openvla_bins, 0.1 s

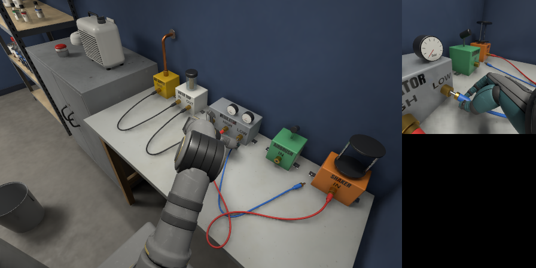R 134 43 852, 35 19 92, 83 38 -40, 3, tips 13 29 105, 13 51 106, 6 38 53. Base. Camera 651, 3 -72 -69

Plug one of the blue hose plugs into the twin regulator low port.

127 127 128 126 129 133 0 128 128 128 128 128 128 128 128 128 128 128 128
